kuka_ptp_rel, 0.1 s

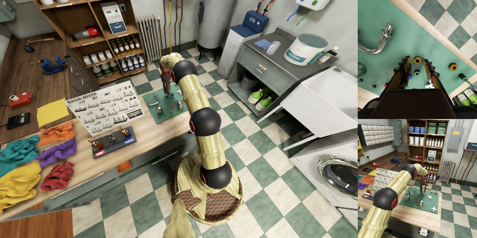R joints 3 48 19 55 0 59 -48, 793 -33 51, -1 0 -100, 71 -71 -1, 38. Torso joints 245. Base. Camera 44 166 860, 46 -19 -87, -38 -93 0

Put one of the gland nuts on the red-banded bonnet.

PTP_REL {A1 -0.01, A2 0.23, A3 0.19, A4 0.01, A5 0.00, A6 -0.44, A7 0.01}
